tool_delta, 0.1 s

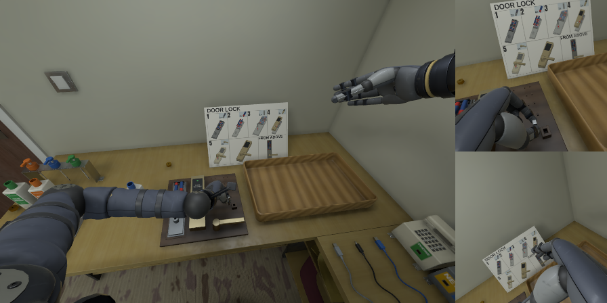R 259 174 398, -78 52 34, 50 19 85, 96, tips 15 -12 123, 21 106 124, 4 106 125, -13 107 122, -28 104 102. L 1 586 384, 48 87 11, 22 0 -97, 0, tips 15 -38 124, 16 -56 125, 7 -44 67, -9 -40 59, -21 -40 54. Camera 1472, 0 67 75, 100 0 0

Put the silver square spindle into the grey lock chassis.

R501499501500500500500 L462503472500500500500t501492498i501509497m500500498r499499498l500500498
